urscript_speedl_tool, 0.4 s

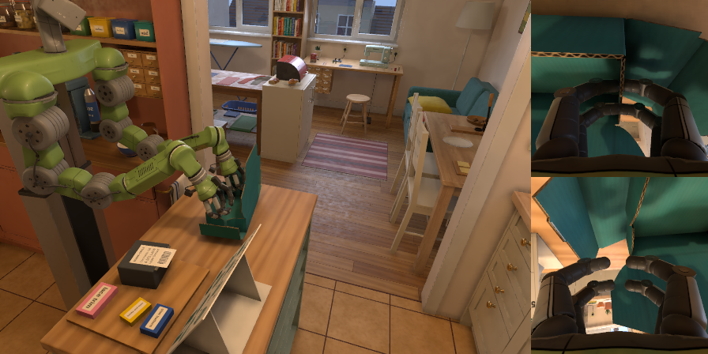R -109 690 934, 57 82 1, 14 -10 98, 19, tips 18 -19 130, 18 16 130, -18 15 129, -18 -15 130. L -78 765 1189, 43 90 -8, 17 0 99, 0, tips 19 8 130, 18 -6 129, -18 -5 128, -18 5 128. Base. Camera 808, 2 51 86, 100 -3 0

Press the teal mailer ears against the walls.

speedl(in_tool([0.017, -0.183, -0.026, -0.33, 0.41, 0.23]), a=5) # right
rq_move(165) # right
set_thumb([0.003, -0.015, 0.003]) # right
set_index([0.000, 0.016, 0.000]) # right
set_middle([0.000, 0.015, 0.000]) # right
set_ring([0.000, -0.018, 0.001]) # right
speedl(in_tool([0.000, -0.001, 0.000, 0.00, 0.00, 0.00]), a=5) # left
rq_move(255) # left
set_thumb([0.000, 0.000, 0.000]) # left
set_index([0.000, 0.000, 0.000]) # left
set_middle([0.000, 0.000, 0.000]) # left
set_ring([0.000, 0.000, 0.000]) # left
set_base([0.000, 0.000, 0.000])
